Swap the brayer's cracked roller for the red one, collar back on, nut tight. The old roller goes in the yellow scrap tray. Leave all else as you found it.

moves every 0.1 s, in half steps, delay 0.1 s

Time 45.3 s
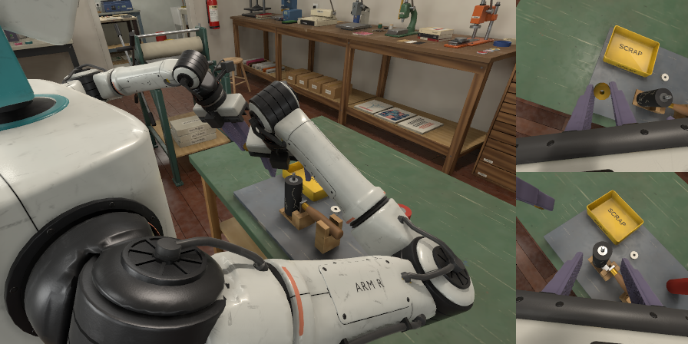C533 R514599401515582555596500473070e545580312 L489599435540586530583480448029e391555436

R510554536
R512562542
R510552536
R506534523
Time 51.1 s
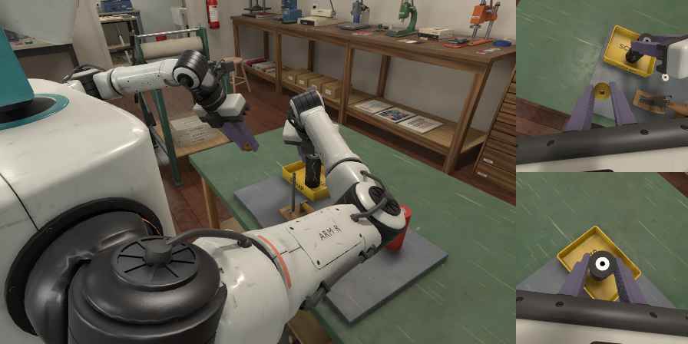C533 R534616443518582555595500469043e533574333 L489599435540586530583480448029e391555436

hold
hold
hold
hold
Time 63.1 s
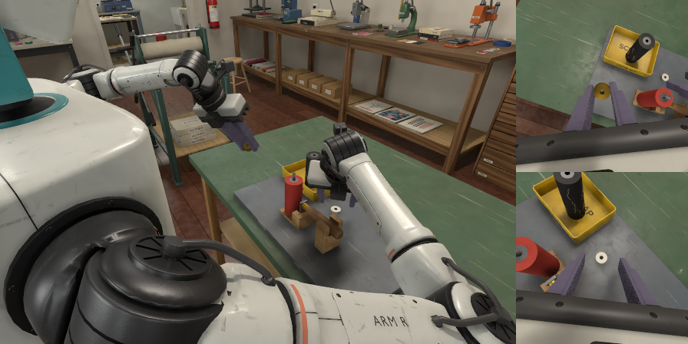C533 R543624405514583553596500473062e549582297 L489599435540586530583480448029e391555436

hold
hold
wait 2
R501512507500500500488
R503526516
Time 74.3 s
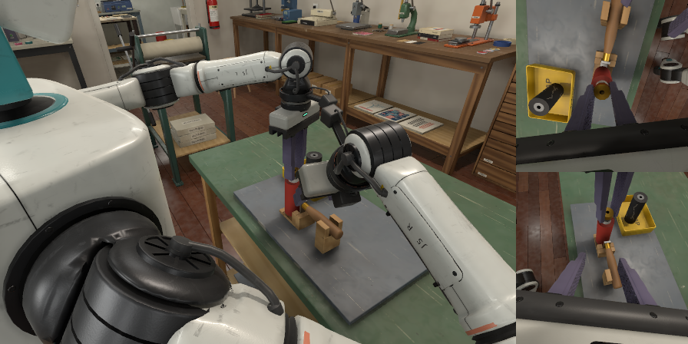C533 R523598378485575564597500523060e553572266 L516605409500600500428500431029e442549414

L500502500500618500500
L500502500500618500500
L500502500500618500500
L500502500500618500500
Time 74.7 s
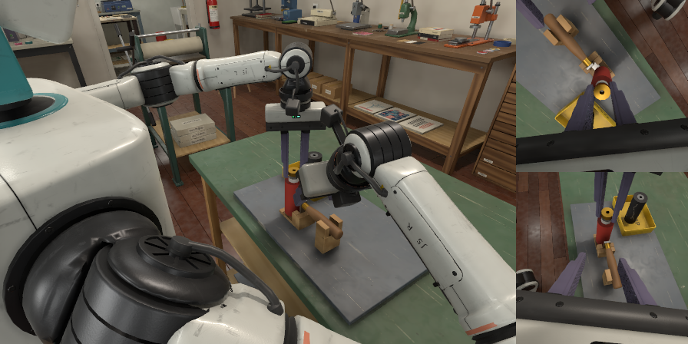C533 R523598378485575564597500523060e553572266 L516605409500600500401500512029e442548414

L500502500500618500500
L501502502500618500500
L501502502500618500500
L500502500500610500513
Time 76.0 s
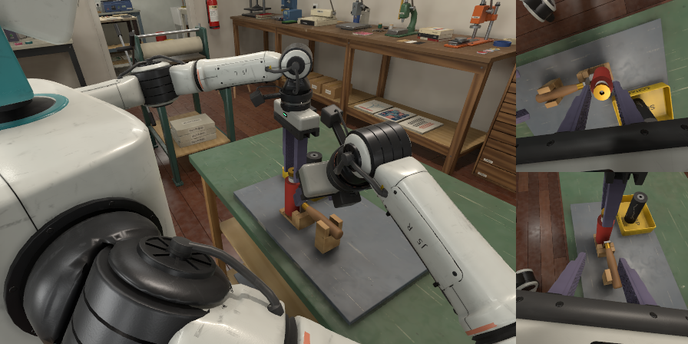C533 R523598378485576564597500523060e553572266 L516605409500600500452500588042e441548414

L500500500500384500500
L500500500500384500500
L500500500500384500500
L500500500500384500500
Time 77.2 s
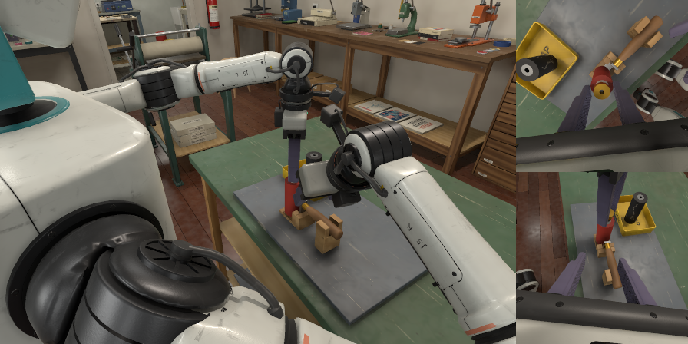C533 R523598378485575564597500523060e553573267 L516605409500600500498500400042e442550414

L500500500500384500500
L500500500500384500500
L500500500500384500500e503512497
L500500500501384502500
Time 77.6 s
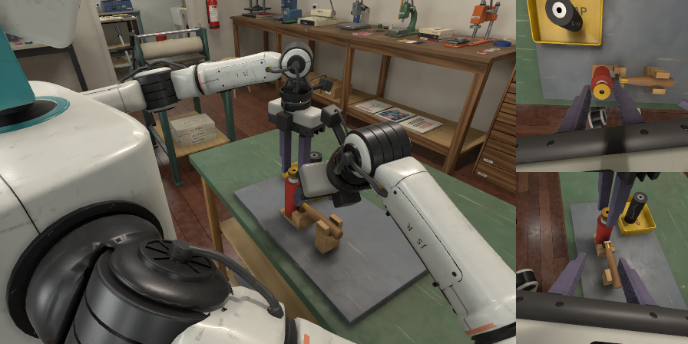C533 R523598378485575564597500523060e553573267 L516605409500600500582500443042e442552414

L500500500501384502500
L500500500500384500500
L500500500500384500500
L498500501500392500460
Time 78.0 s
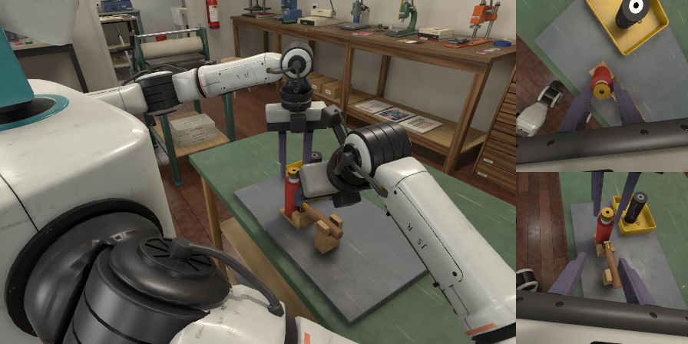C533 R523598378485575564597500523060e553573267 L516605409500600500599500515042e443553413

L500500500500432500460
L500500500500476500460
hold
L500500500500500500460
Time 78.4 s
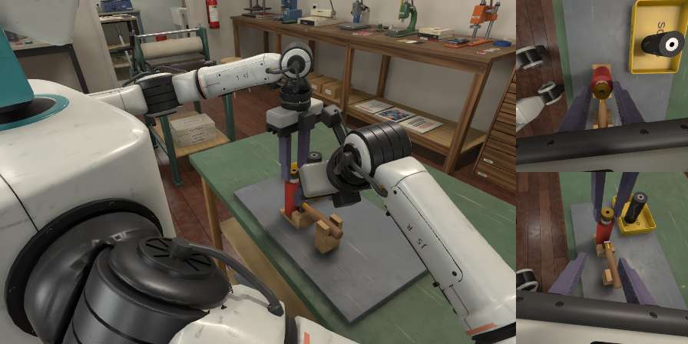C533 R523598378485575564597500523060e553573267 L516605409500600500578500562041e443553413

hold
hold
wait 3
L500500500500550500500
L500500500500598500500
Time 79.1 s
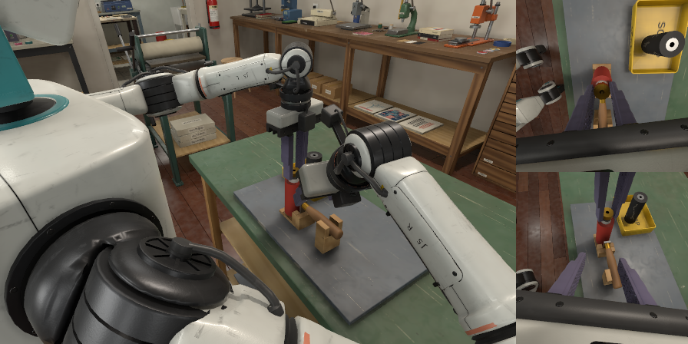C533 R523598378485575564597500523060e553573267 L516605409500600500581500559029e443553413

L500500500500614500500
L500500500500616500500
L500500500500616500500
L500500500500616500500
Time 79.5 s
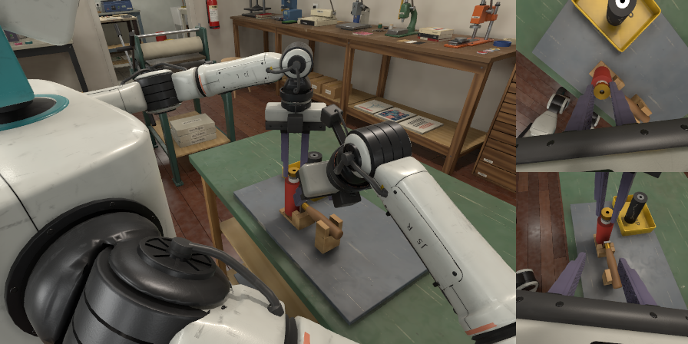C533 R523598378485575564597500523060e553573267 L516605409500600500594500467029e442551413

L500500500500616500500
L500500500500616500500
L500500500500616500500
L500500500500616500500
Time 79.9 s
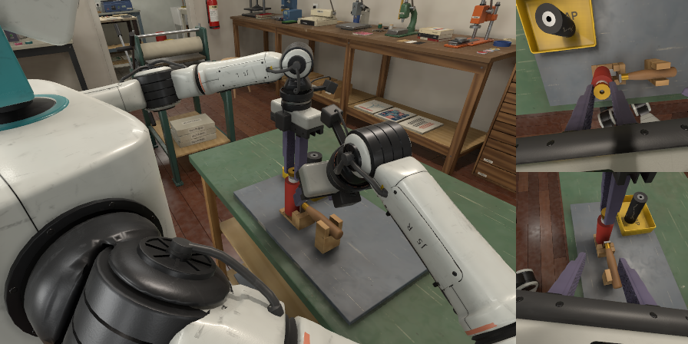C533 R523598378485575564597500523060e553573267 L516605409500600500546500411029e442550414

L500500500500616500500
L500500500500616500500e500502503
L500500500500616500500
L500500500500616500500
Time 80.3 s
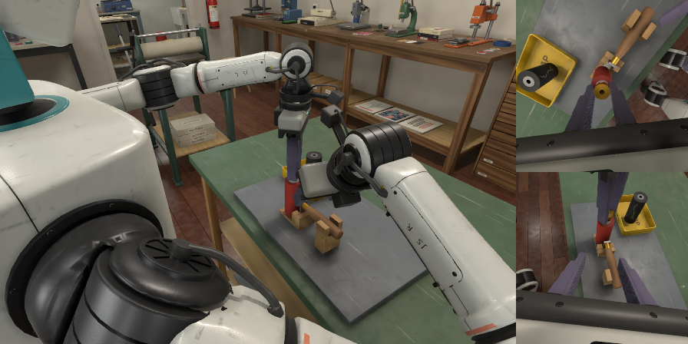C533 R523598378485575564597500523060e553573267 L516605409500600500461500408029e442549414

L500500500500618500500
L500500500498618501500
L500500500498616501500
L500500500500616500500
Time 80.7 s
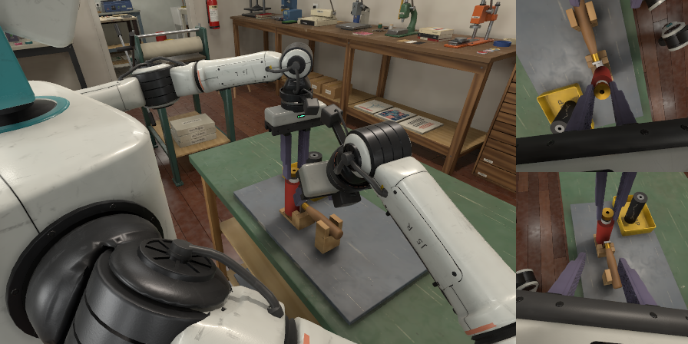C533 R523598378485575564597500523060e553573267 L516605409500600500402500481029e442548414

L500500500500616500500
L500500500500616500500
L500500500500616500500
L500500500500616500500
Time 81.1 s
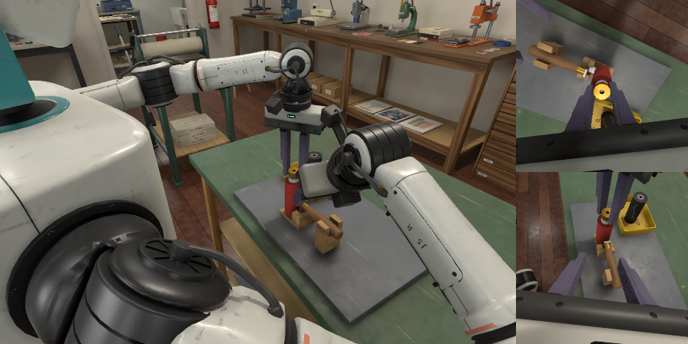C533 R523598378485575564597500523060e553573267 L516605409500600500416500554029e442548414

L500500500500616500500
L500500500500608500514
L500500500500568500500
hold
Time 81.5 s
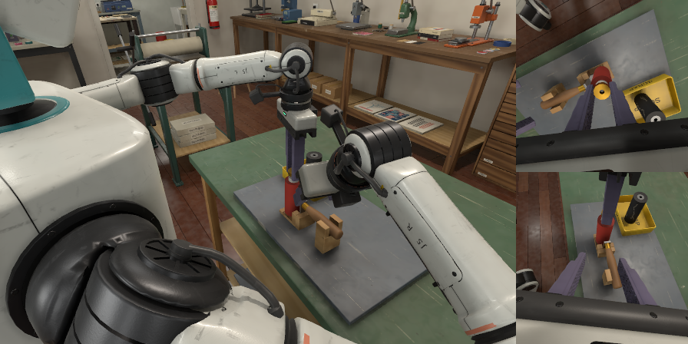C533 R523598378485575564597500523060e553573267 L516605409500600500484500599041e442547414

L500500500500504500500
hold
hold
L500500500500450500500
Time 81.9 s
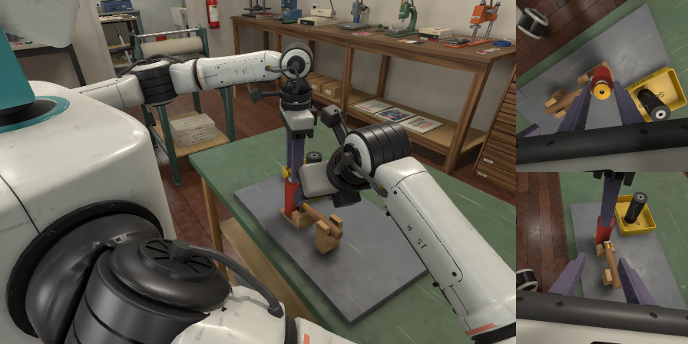C533 R523598378485575564597500523060e553573267 L516605409500600500486500599043e442547414

L500500500500402500500
L500498500500386500500
L500498500500384500500e504510499
L500500500500384500500
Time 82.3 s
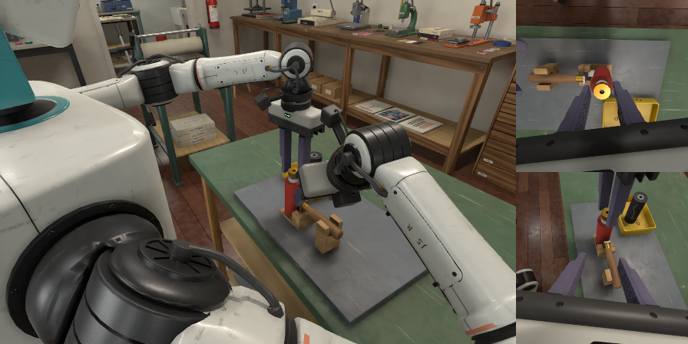C533 R523598378485575564597500523060e553573267 L516605409500600500427500568043e441547414

L500502500500384500500
L500500500500384500500
L500500500500384500500
L500500500500384500500
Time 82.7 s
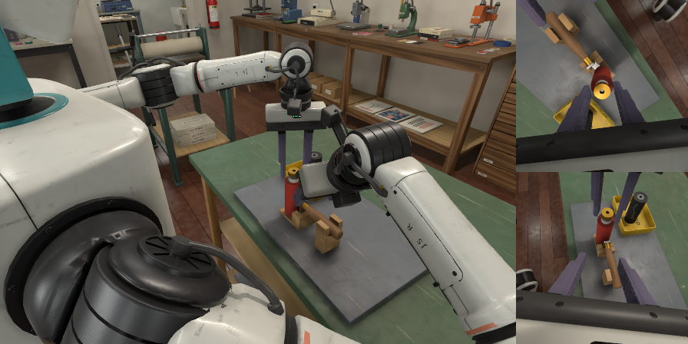C533 R523598378485576564597500523060e553572266 L516605409500600500401500487043e442549414

L500500500500384500500
L500500500500384500500
L500500500500384500500
L500500500500384500500
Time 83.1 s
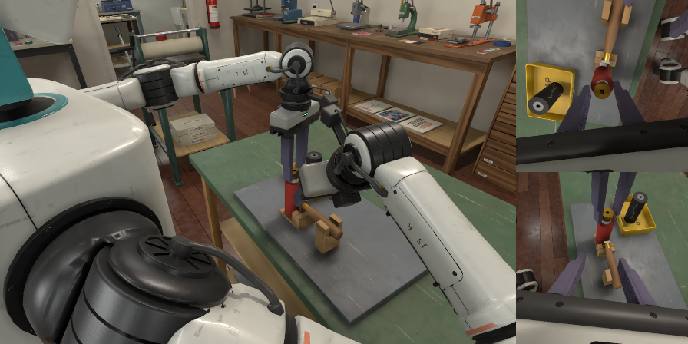C533 R523598378485575564597500523060e553572266 L516605409500600500446500416043e442549414

L500500500500384500500
L500500500500384500500
L500500500500384500500
L500500500502384499500
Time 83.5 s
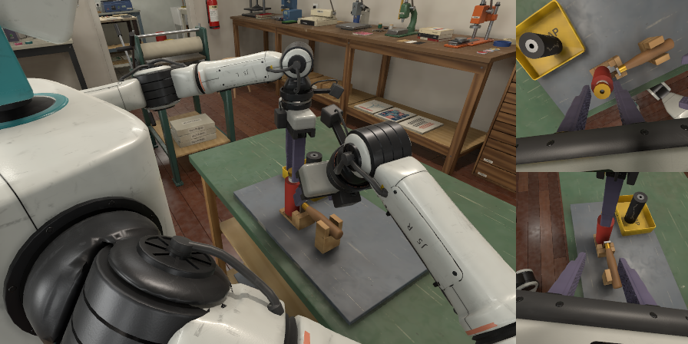C533 R523598378485575564597500523060e553572266 L516605409500600500530500405043e442550414

L500500500502384499500e500512500
L500500500500384500500
L500500500500384500500
L502498499500384500500
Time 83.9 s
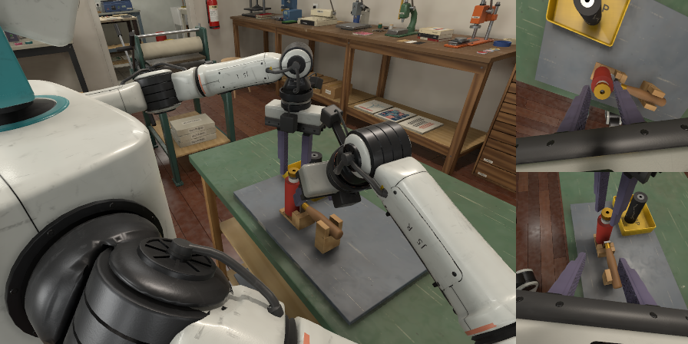C533 R523598378485575564597500523060e553573267 L516605409500600500596500472043e442552413

L499500498500384500500
L500500500500384500500
L498500501500392500460
L500500500500432500460
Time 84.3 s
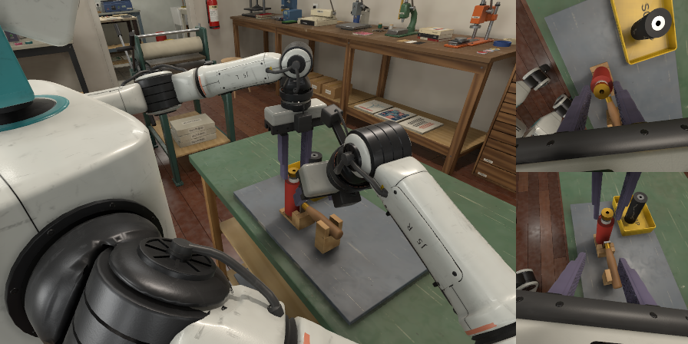C533 R523598378485575564597500523060e553573267 L516605409500600500589500545043e442552413

L500500500500476500460
L500500500500496500461
hold
hold
hold
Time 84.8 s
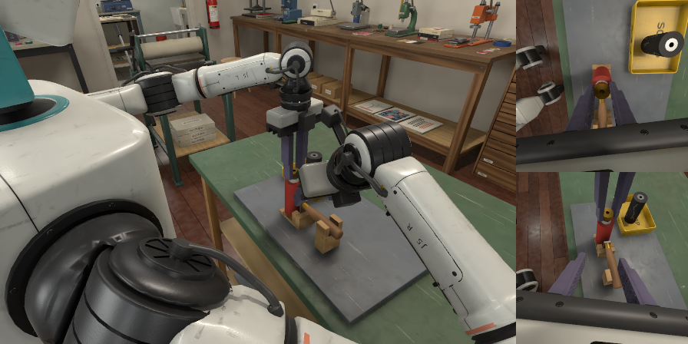C533 R523598378485575564597500523060e553573267 L516605409500600500578500563029e442553413

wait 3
L500500500500550500500
L500500500500598500500
L500500500500614500500
L500500500500616500500
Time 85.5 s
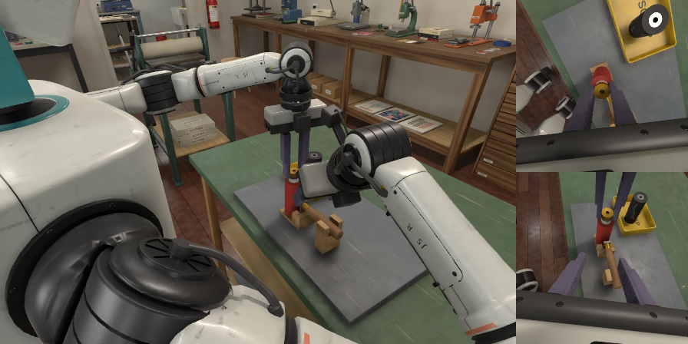C533 R523598378485575564597500523060e553573267 L516605409500600500598500521029e442552414

L500500500500616500500
L500500500500616500500
L500500500500616500500e502500499
L500500500500616500500
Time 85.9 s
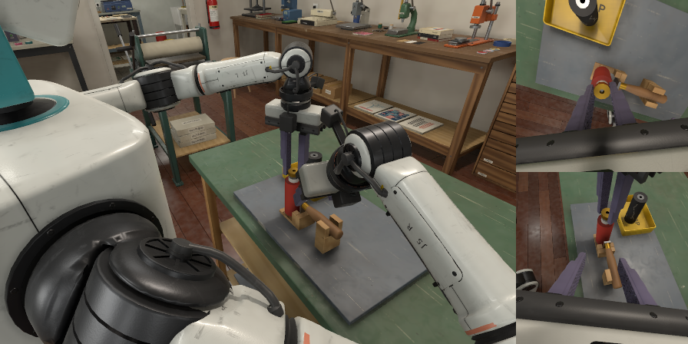C533 R523598378485575564597500523060e553573267 L516605409500600500579500439029e442551414

L500500500500616500500
L500500500500616500500
L500500500500616500500
L500500500500616500500
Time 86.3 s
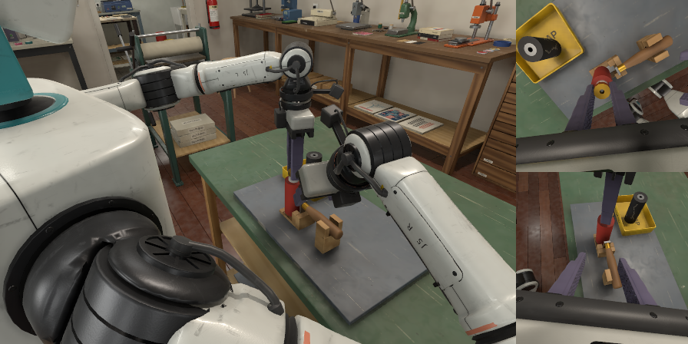C533 R523598378485576564597500523060e553572266 L516605409500600500504500400029e442550414

L500500500500616500500
L500500500500616500500
L500500500500616500500
L500500500500618500500
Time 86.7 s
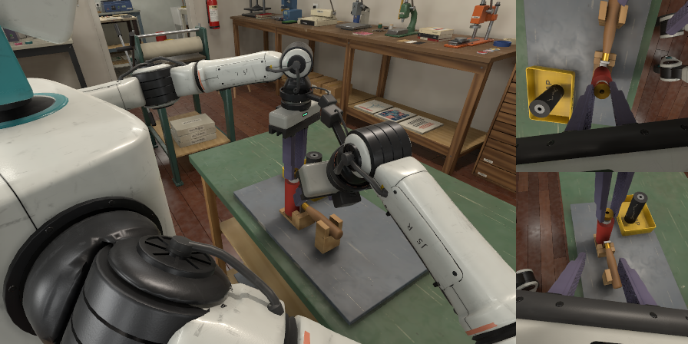C533 R523598378485575564597500523060e553572266 L516605409500600500426500433029e442549414

L500500500500618500500
L500500500500616500500
L500500500500616500500
L500500500500616500500
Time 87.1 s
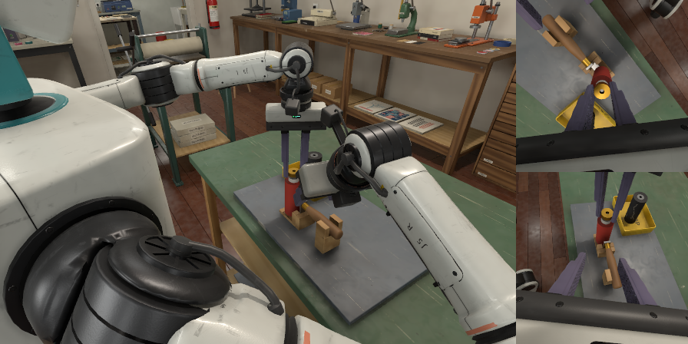C533 R523598378485575564597500523060e553572266 L516605409500600500401500514029e442548414

L500500500500616500500
L500500500500616500500
L500500500500616500500e500508500
L500500500500608500514
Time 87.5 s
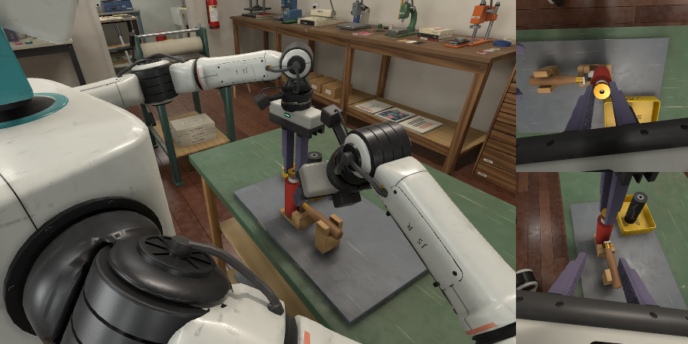C533 R523598378485575564597500523060e553573266 L516605409500600500456500590029e442547414

L500500500500568500500
L500500500500524500500
hold
hold
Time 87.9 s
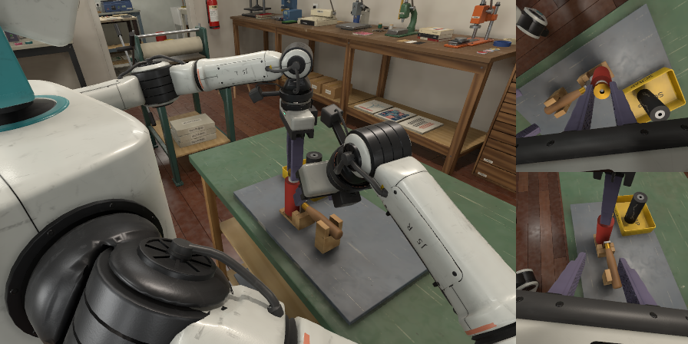C533 R523598378485575564597500523060e553573267 L516605409500600500485500599041e442548414

hold
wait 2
L500500500500454500500
L500500500500406500500
L500502500500386500500
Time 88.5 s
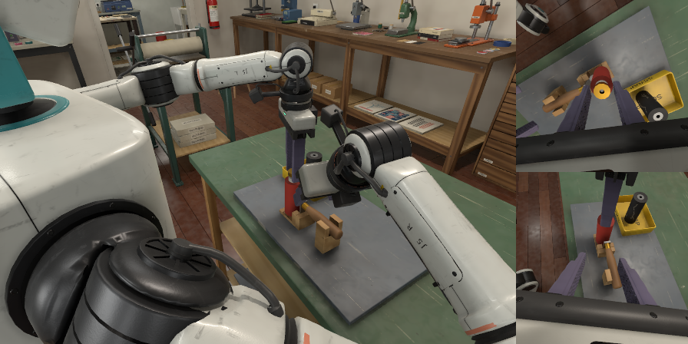C533 R523598378485575564597500523060e553573267 L516605409500600500462500593043e442548414

L500502500500386500500
L500500500499386498500
L500500500499386498500
L500500500500386500500
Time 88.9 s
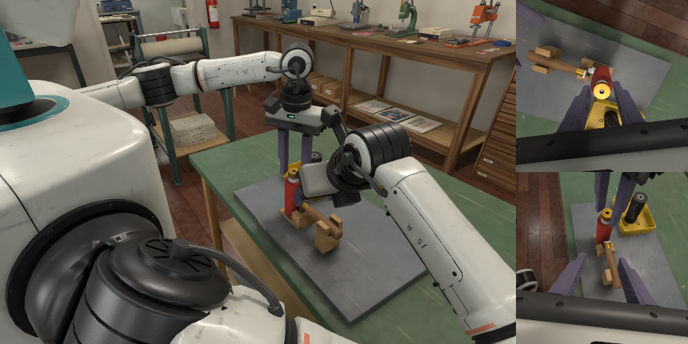C533 R523598378485575564597500523060e553573267 L516605409500600500409500542043e442548414

L500500500500386500500
L500500500500386500500
L500500500500386500500
L500500500500386500500
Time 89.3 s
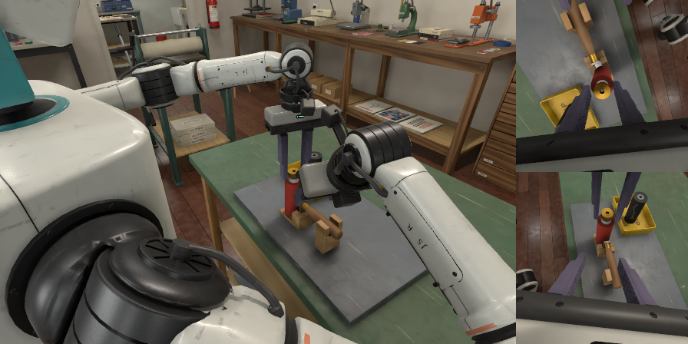C533 R523598378485575564597500523060e553573267 L516605409500600500414500449043e442548414

L500500500500386500500
L500500500500386500500e500510500
L500500500500386500500
L500500500500386500500
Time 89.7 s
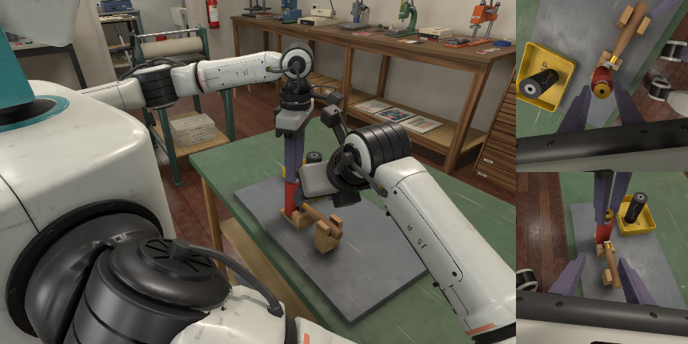C533 R523598378485575564597500523060e553573267 L516605409500600500471500404043e442549414

L500500500500386500500
L500502500500386500500
L500502500500386500500
L500500500500386500500
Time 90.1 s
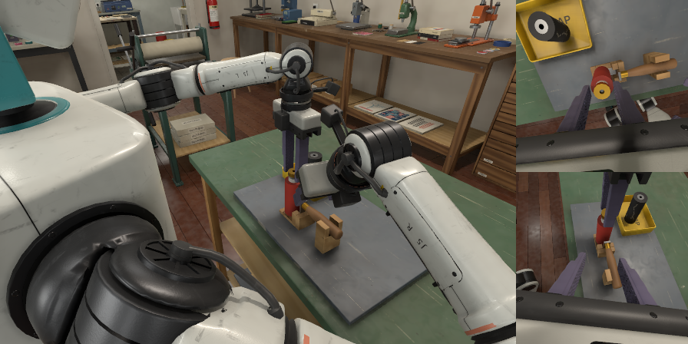C533 R523598378485575564597500523060e553573267 L516605409500600500563500422043e442551414

L500500500500388500500e503512497
L500500500501388502500
L500500500501394502460
L500500500500432500460
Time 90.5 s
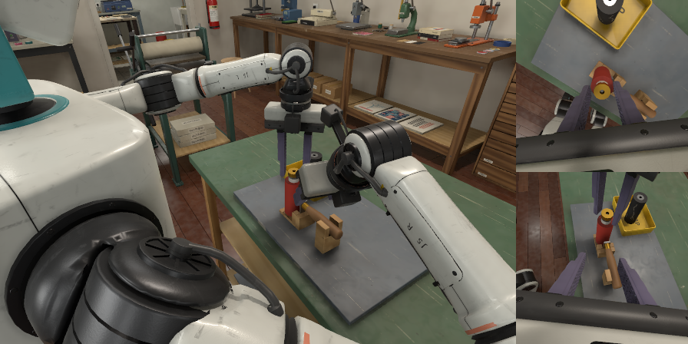C533 R523598378485575564597500523060e553573267 L516605409500600500599500485043e442552413

L500500500500476500460
L500500500500496500471
hold
hold
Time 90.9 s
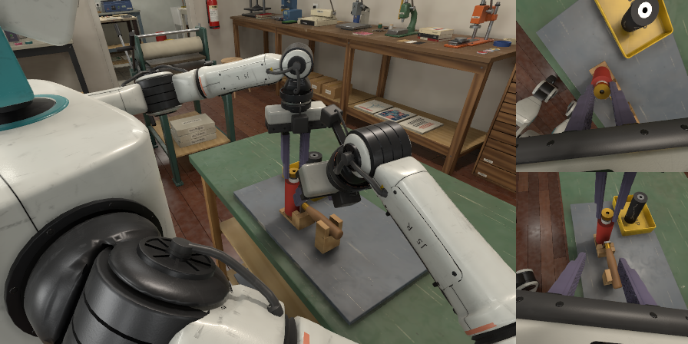C533 R523598378485575564597500523060e553573267 L516605409500600500599500515028e443553413

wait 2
L500500500500548500500
L500500500500596500500
L500500500500614500500
L500500500500614500500
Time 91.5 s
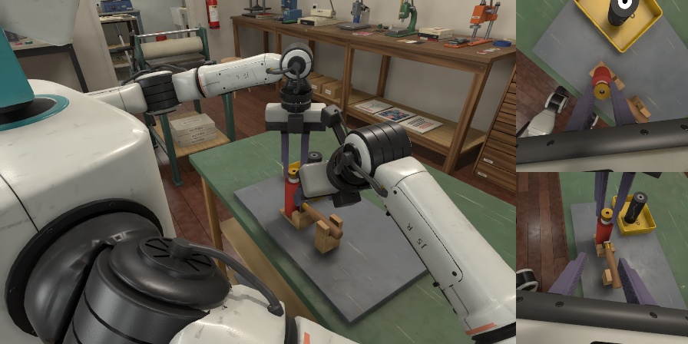C533 R523598378485575564597500523060e553573267 L516605409500600500598500480028e442552413

L500500500500614500500
L500500500500614500500
L500500500500614500500
L500500500500614500500
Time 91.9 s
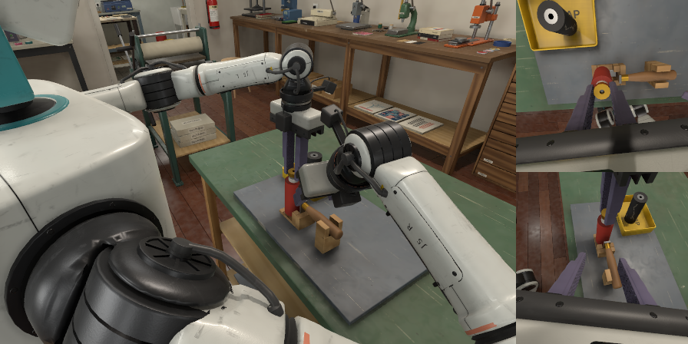C533 R523598378485575564597500523060e553573267 L516605409500600500549500413028e442550414

L500500500500614500500
L500500500500614500500
L500500500500614500500
L500500500500614500500
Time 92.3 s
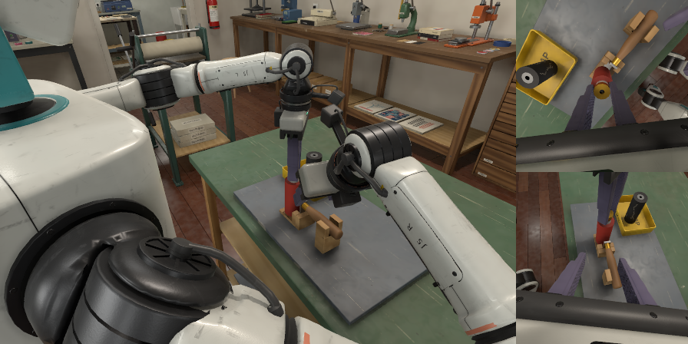C533 R523598378485575564597500523060e553573267 L516605409500600500467500406028e442549414

L500500500500614500500
L500500500500614500500
L500500500500614500500
L500500500500614500500
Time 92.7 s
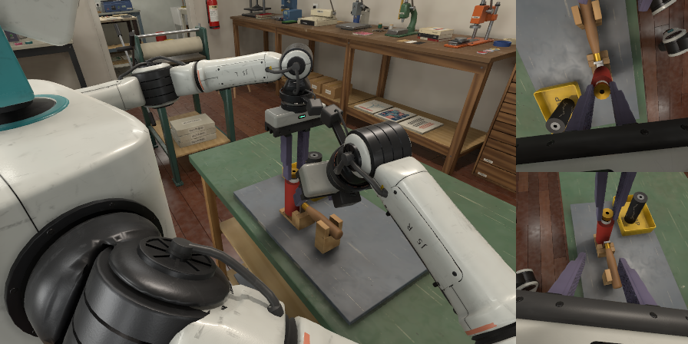C533 R523598378485575564597500523060e553573267 L516605409500600500404500474028e442548414

L500500500500614500500
L500500500500614500500
L500500500500614500500
L500500500500614500500
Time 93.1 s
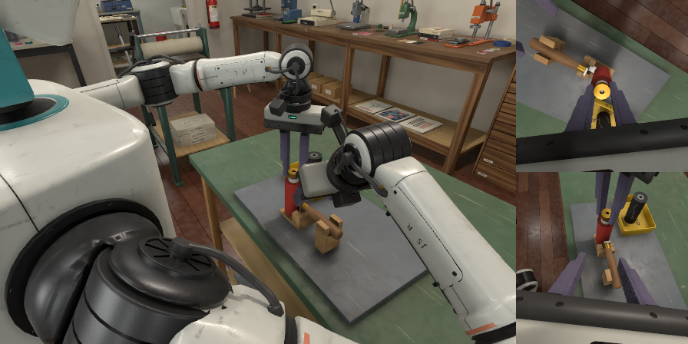C533 R523598378485575564597500523060e553573267 L516605409500600500411500546028e441547414

L500502500500614500500
L500500500500606500514
L500500500500568500500
hold
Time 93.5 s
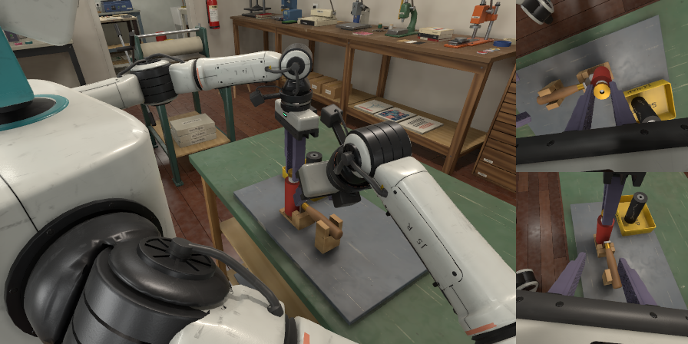C533 R523598378485575564597500523060e553573267 L516605409500600500475500597028e441547414

hold
hold
hold
hold
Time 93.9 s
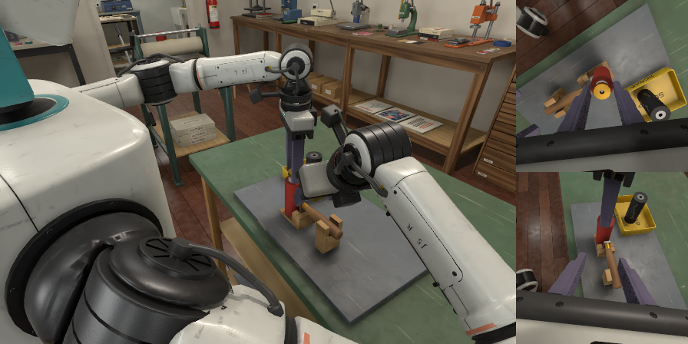C533 R523598378485575564597500523060e553573267 L516605409500600500485500599042e441547414

hold
L500500500500454500500e504510499
L500500500500406500500
L500502500500386500500
L500502500500386500500
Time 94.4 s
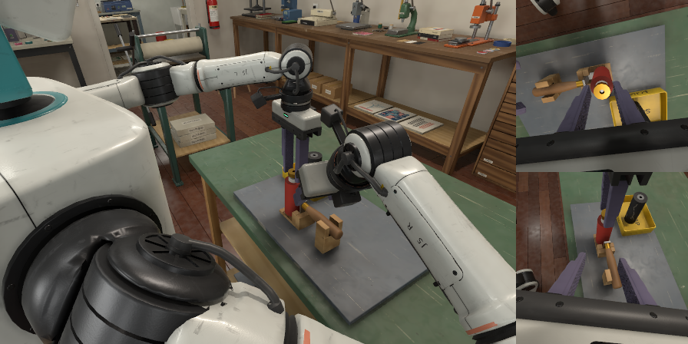C533 R523598378485576564597500523060e553572266 L516605409500600500435500576042e442548414

R500500500 L500500500500386500500
L500500500500386500500
L500500500500386500500
L500500500500386500500
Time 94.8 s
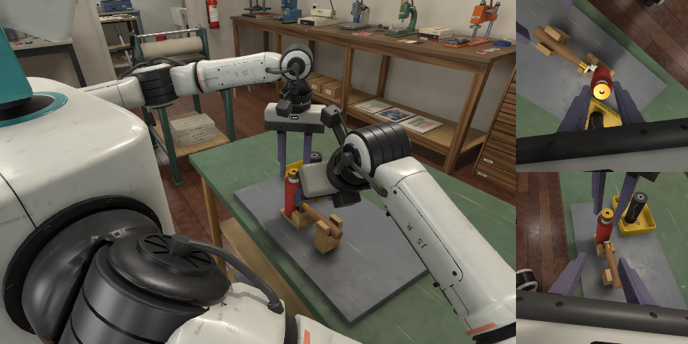C533 R523598378485575564597500523060e553572266 L516606409500600500400500501042e442549414

L500500500500386500500
L500500500500386500500
L500500500499386498500
L500500500499386498500
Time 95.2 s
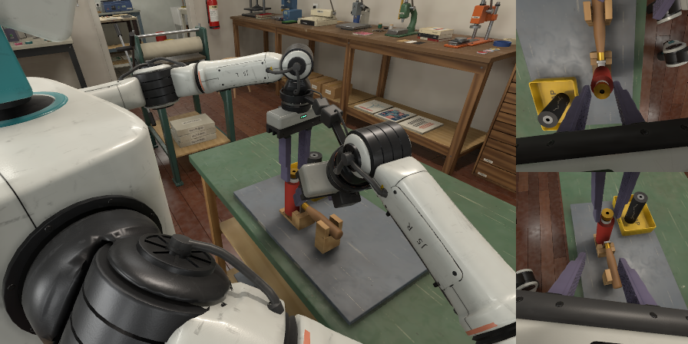C533 R523598378485575564597500523060e553572266 L516605409500600500434500425042e442549414

L500500500500386500500
L502500499500386500500
L502500499500386500500
L500500500500386500500e503512497
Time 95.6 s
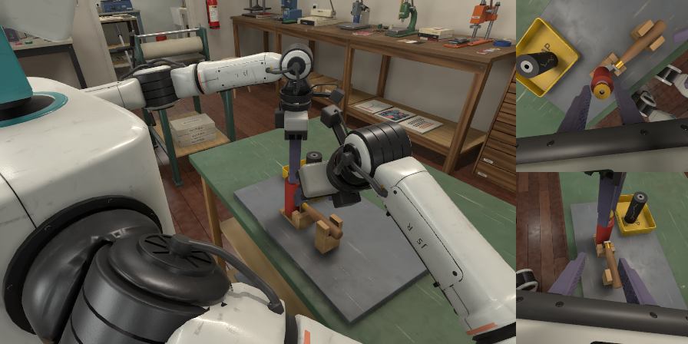C533 R523598378485575564597500523060e553572266 L516605409500600500503500400042e442549414

L500500500500386500500
L500500500500388500500
L500500500500388500500
L499500498500386500500
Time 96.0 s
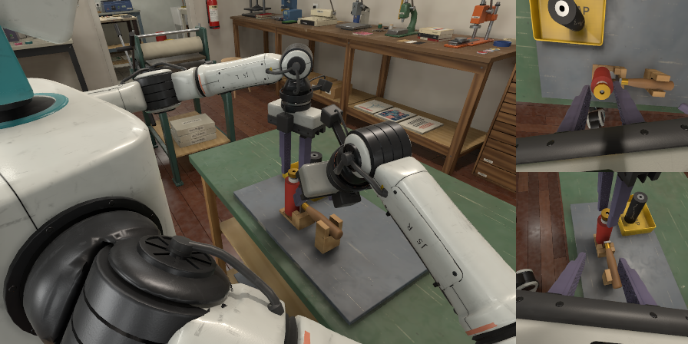C533 R523598378485575564597500523060e553572266 L516605409500600500577500437042e442551414

L499500498500386500500
L500500500500394500460
L501500502501434502460
L500500500501476502460
